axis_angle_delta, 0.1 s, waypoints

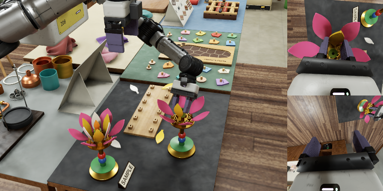R 469 -389 650, 0 0 -100, 0 100 0, 94. L 553 -89 235, -10 -64 -77, -99 16 -1, 36. Base. Camera 761 -1086 975, -28 78 -55, 95 31 -5

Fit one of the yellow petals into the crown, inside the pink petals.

right position: 0.0 0.0 0.0
left position: 0.1 0.0 -0.3; rotation: 0.34 -0.56 -0.76 0.1; gripper: 3.0
base: 0.0 0.0 0.0
